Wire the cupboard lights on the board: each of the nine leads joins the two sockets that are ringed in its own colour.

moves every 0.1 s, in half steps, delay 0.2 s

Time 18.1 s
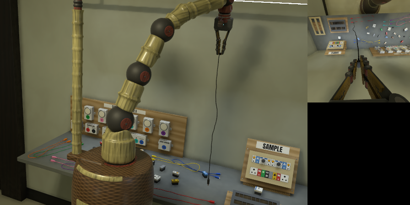C516 R593532657508597523406500534010e508509589

R496498495
hold
hold
hold
R497496498
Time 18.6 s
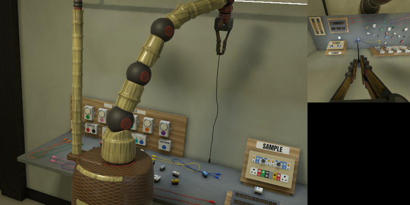C516 R593532657508597523406499534010e508509589

R497496498
hold
hold
hold
hold
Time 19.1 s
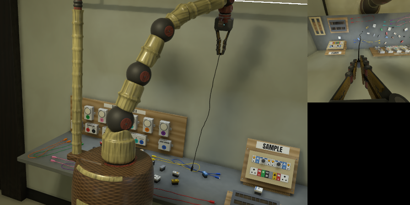C516 R593532657508597523406499534010e508509589

hold
hold
hold
hold
hold
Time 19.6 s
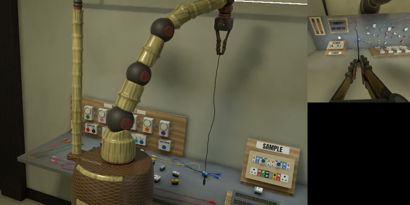C516 R593532657508597523406499534010e508509589

hold
B500501500
B500507500
B500517500
B500528500
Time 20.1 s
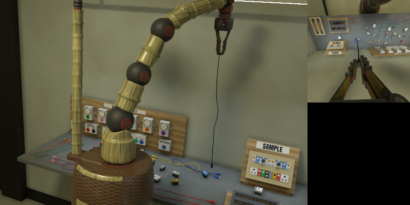C516 R593532657508597523406499534010e508509589

B501538500
B501547500
B501554500
B501560501
B501565501
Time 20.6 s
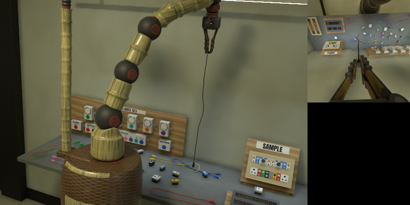C516 R575531664508597523406500534010e492508594

B501567500
B501568500
B501567501
B501564501
B501559500
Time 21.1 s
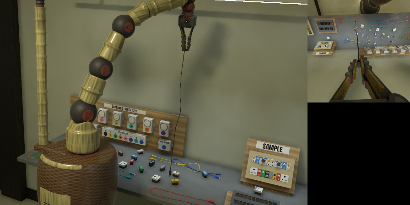C516 R544532676508597523406499534010e462509607

B500553500
B500545500
B500536500
B501526500
B500516500
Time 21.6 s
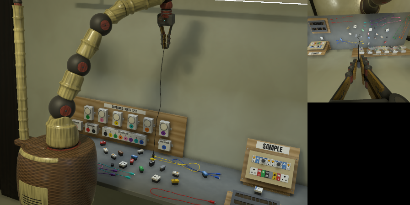C516 R516531687508597523406500534010e434509617

hold
hold
hold
hold
hold
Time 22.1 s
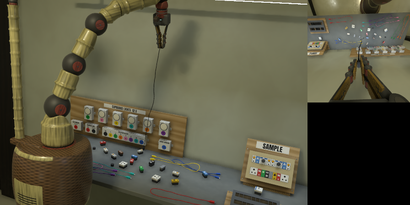C516 R512532688508597523406499534010e428509620

hold
hold
hold
hold
hold
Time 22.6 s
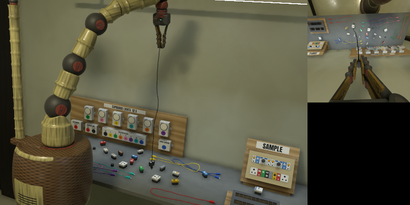C516 R512532689508597523406500534010e427509620

hold
hold
hold
hold
R494496498
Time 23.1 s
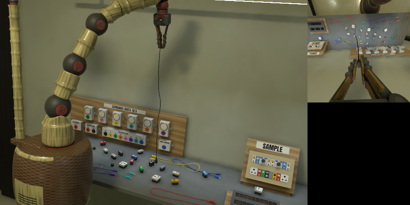C516 R512532688508597523406499534010e427509620

hold
hold
hold
hold
hold
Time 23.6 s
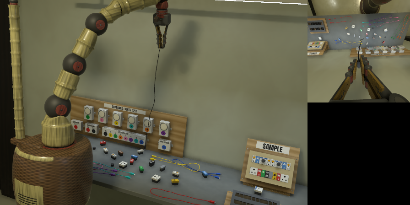C516 R512532688508597523406499534010e427509620

hold
hold
hold
hold
hold
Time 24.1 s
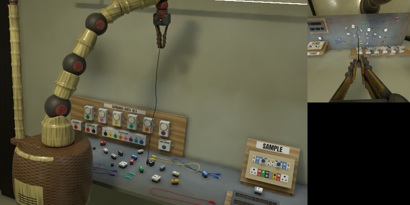C516 R512532688508597523406499534010e427509620

hold
hold
hold
hold
hold
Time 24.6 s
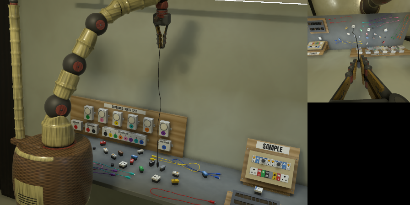C516 R512532688508597523406499534010e427509620

hold
hold
hold
hold
hold
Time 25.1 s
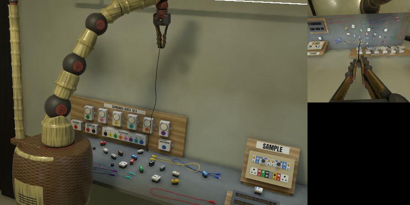C516 R512532688508597523406499534010e427509620

hold
hold
hold
hold
hold
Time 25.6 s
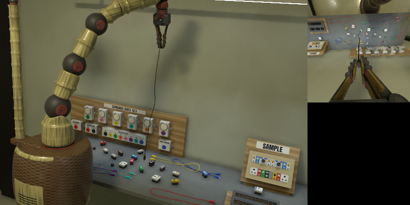C516 R512532688508597523406499534010e427509620

hold
hold
hold
hold
hold
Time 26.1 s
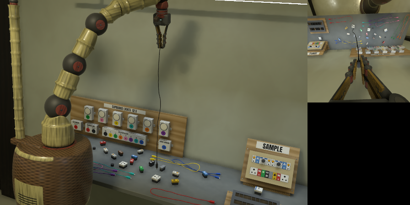C516 R512532688508597523406499534010e427509620

hold
R467490508
R435482522
R404474534
R385472540
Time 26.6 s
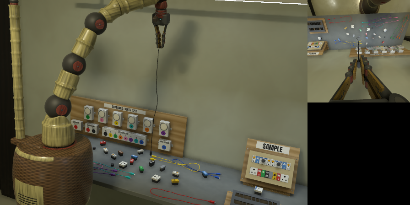C516 R509531690508597523406499534010e426508620

R377474544
R378478545
R383482546
R383486546
R380494547
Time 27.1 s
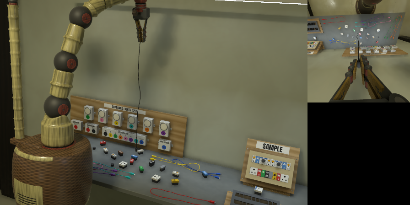C516 R479525701509597523406501535010e409503616

R380504544
R388524540
R407544534500500500500
R447570519
R488590503500500503500
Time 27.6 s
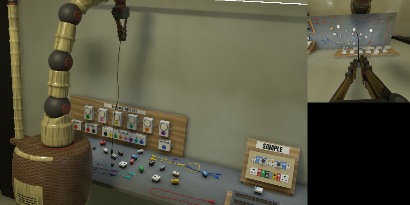C516 R449528713509597523406501535010e397500612

R525606489
R550612482
R558614488
R554614500
R547614517
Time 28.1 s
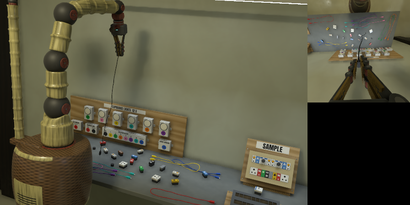C516 R450554714508597523406499535010e394500607

R544614532
R538610547
R534604559
R529594573
R524588584
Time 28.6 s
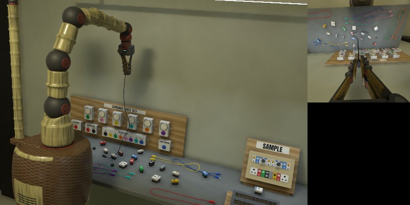C516 R462585722508597522406500535010e401503616

R514584594
R504580597
R490582592
R476588584
R462594574
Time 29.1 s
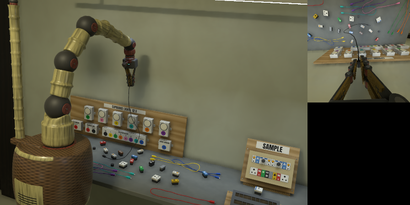C516 R466608746508597522406500535010e412513638

R450596565
R439596554
R431596544
R425596535
R420596529
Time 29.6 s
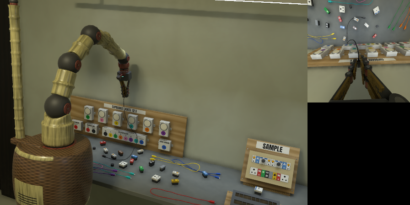C516 R455634763508597522406500535010e413525656

R416594524
R414594517
R412592513
R411590507
R409588506
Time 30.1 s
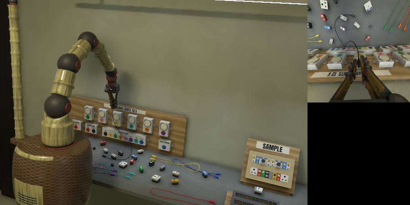C516 R433660770509597522406500535010e406534668

R409590503
R409590506
R411590507
R413588511
R416590514
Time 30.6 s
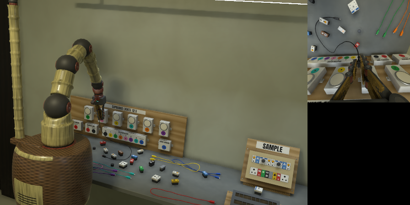C516 R409684773509597522406501535010e396545678

R420590519
R425588522
R439580530
R454568533
R477548535
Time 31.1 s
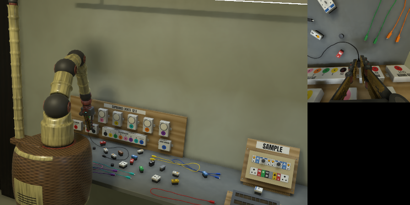C516 R388709778509597522406501535010e385563689

R494530533
R503510520
R504500505
hold
hold
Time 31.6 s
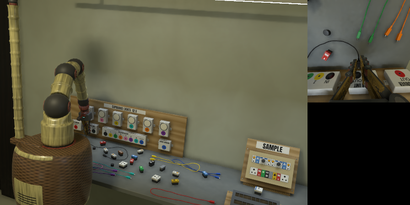C516 R383719786508597522406500535010e382577695

R500496497
hold
hold
hold
hold
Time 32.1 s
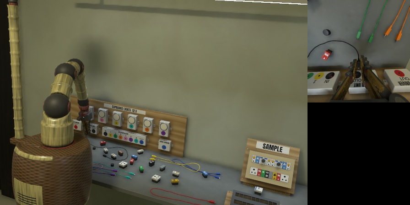C516 R383719786508597522406500535010e381577695

hold
hold
R504494498
R506494499
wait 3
R509492504500498500500
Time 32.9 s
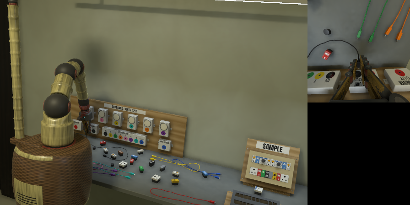C516 R384719786508597522406500535010e382577695

R521490512500496500500
R524490518
R517494517
R509494511
hold
hold
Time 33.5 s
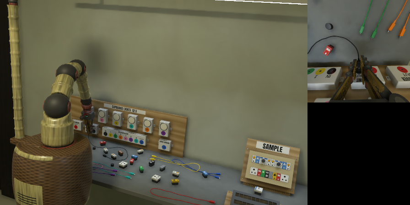C516 R387718790508597522406500533010e384579696

hold
hold
R503496500
hold
R502496501
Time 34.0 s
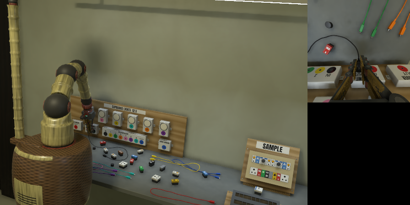C516 R388718790508597523406500533010e384579697

R502494501
R502494501
hold
R503496500
R503496500
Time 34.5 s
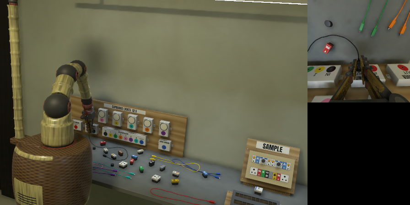C516 R388718792508597522406500533010e384580697

R503496500
R503496500
R502496501
hold
R501496496
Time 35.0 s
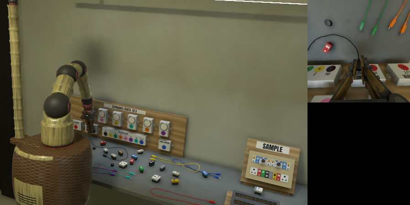C516 R388718792508597522406500533010e385580697

hold
hold
hold
hold
hold
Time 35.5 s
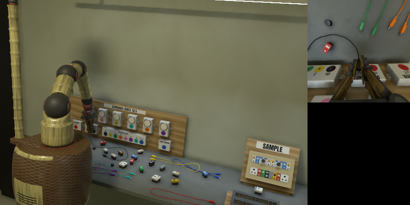C516 R388718792508597523406500533010e385580697

R501494498
hold
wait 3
R499498492
R498498489
R500498493
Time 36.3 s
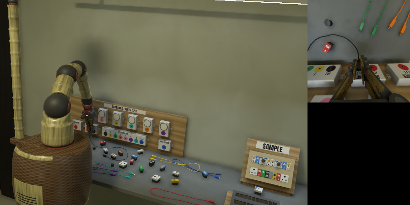C516 R388718792508597522406500533010e385580697

R504496501
R505496506
R505496506
R504496508
R506494509
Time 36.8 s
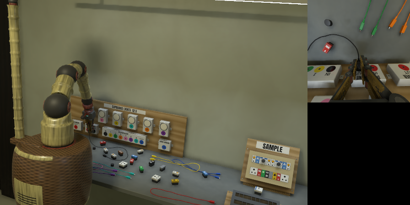C516 R388718792508597522406500533010e385580697

R507494510
R508492513
R508492516
R510492517
R510492517
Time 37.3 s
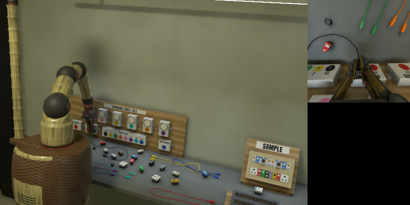C516 R389718793507598521406500533010e385582698

hold
hold
R510490520
R512490521
hold
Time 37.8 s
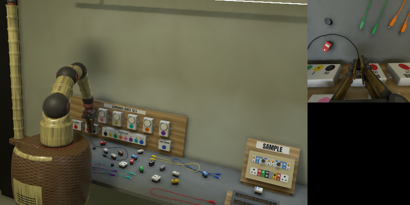C516 R389718793507598520406500533010e386584699

hold
R510490520
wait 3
R512490521
R512488524
hold
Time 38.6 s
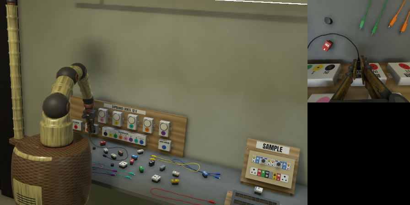C516 R389718794507598520406500533010e386584699

hold
hold
hold
R507490507
R504490501
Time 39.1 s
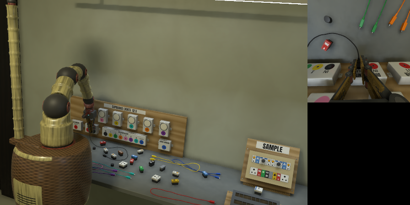C516 R389718795507598520406500533010e386585699

R502492497
R501492491
hold
hold
R500494493500500500500
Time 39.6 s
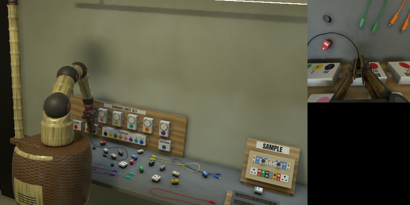C516 R389719795508597522406500533010e386583698

hold
hold
hold
R500494493500500500522
hold
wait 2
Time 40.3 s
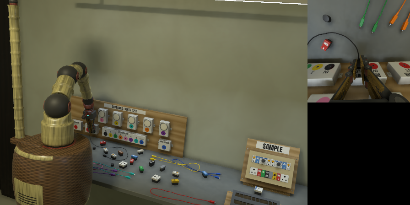C516 R389719795508597523406500533010e385582698

hold
R501496498
hold
hold
hold
